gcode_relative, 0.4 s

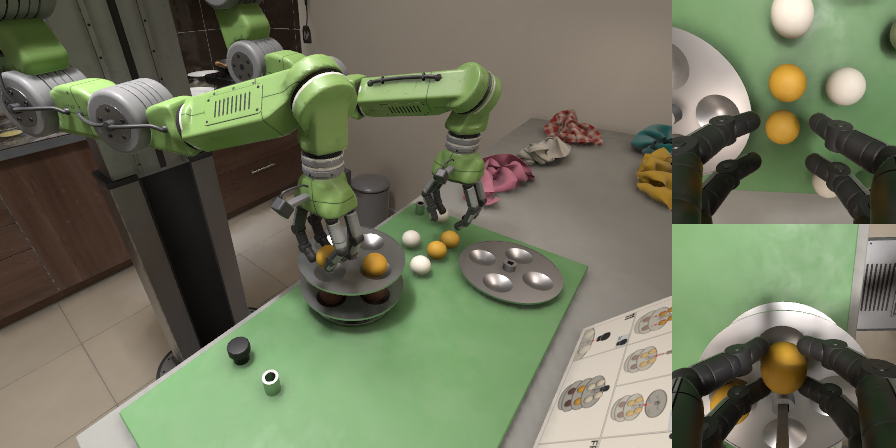R 519 13 144, 0 -1 -100, -100 -1 0, 20, tips 19 -18 146, 18 18 146, -18 18 146, -18 -18 146. L 584 313 101, 0 0 -100, -100 -4 0, 37, tips 19 26 146, 18 -26 147, -18 -26 147, -18 26 146. Base. Camera 852 -306 503, -59 60 -55, 73 68 -3

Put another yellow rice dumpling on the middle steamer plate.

T1 G91 G1 X0.0 Y2.4 Z-4.4 A0.0 B0.0 C0.0 S5.4
T2 G91 G1 X-0.1 Y13.2 Z-12.8 A0.2 B0.4 C-4.5 S36.2
